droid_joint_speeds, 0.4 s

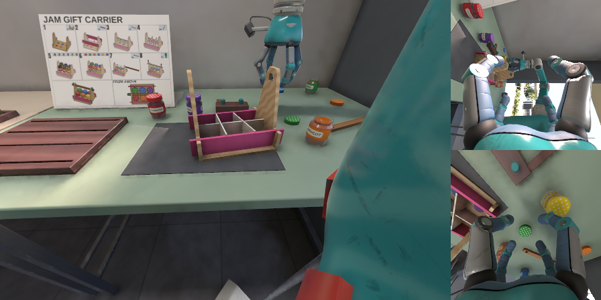R joints 83 110 -95 124 -83 71 -24, 317 -479 90, -2 -2 -100, -60 -80 3, 55, tips 0 -34 123, 34 0 123, 0 34 123, -34 0 123. L joints 30 24 -27 124 77 -44 -160, 388 -19 215, 18 -98 -1, 70 12 71, 91, tips 0 52 123, 52 0 123, 0 -52 123, -53 0 123. Torso joints 396. Base. Head -49 38. Camera 134 -65 184, 52 -60 -61, -75 -66 0

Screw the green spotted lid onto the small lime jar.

[-0.13, 0.21, -0.06, 0.21, -0.10, -0.16, 0.20, 0.56, 0.000, 0.000, 0.000, 0.000, 0.000, 0.000, 0.000, 0.000, 0.000, 0.000, 0.000, 0.000, 0.00, 0.00, 0.00, 0.00, 0.00, 0.00, 0.00, 0.28, 0.000, 0.000, 0.000, 0.000, 0.000, 0.000, 0.000, 0.000, 0.000, 0.000, 0.000, 0.000, 0.000, 0.000, 0.000, 0.000, 0.00, 0.00]
